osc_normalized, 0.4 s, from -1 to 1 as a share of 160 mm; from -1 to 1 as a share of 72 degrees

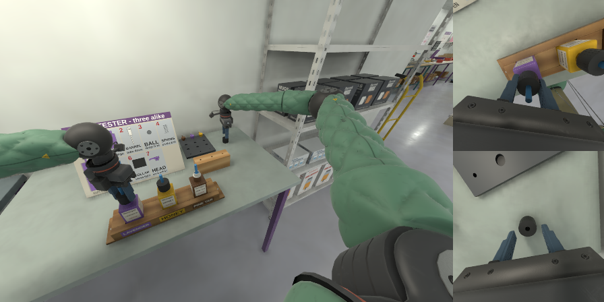R 928 -417 58, 0 0 -100, 98 -17 0, 53. L 568 117 140, 0 -1 -100, -55 -84 1, 39. Base. Camera 143 -40 541, 73 -36 -58, -44 -90 0

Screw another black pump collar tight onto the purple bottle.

[0.000, 0.000, 0.000, 0.000, 0.000, 0.000, 0.04, 0.004, 0.002, 0.000, 0.000, -0.007, -0.386, 0.43, 0.000, 0.000, 0.000]
